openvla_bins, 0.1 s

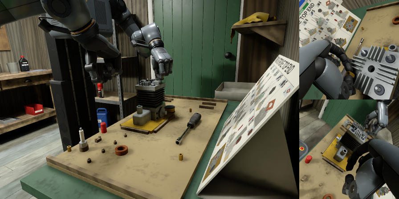R -126 -46 517, 5 96 27, 49 -26 83, 0, tips 17 34 107, 25 58 109, 6 44 75, -13 40 67. L 46 -80 753, 6 96 27, -41 -22 89, 0, tips 17 -34 107, 25 -55 109, 6 -45 63, -14 -43 56. Base. Camera 301, -5 -96 -26

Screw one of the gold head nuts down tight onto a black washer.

128 128 128 128 128 128 0 128 128 128 128 128 128 128 128 128 128 128 128 128 128 127 130 172 140 0 128 128 128 128 128 128 128 128 128 128 128 128 128 128 128
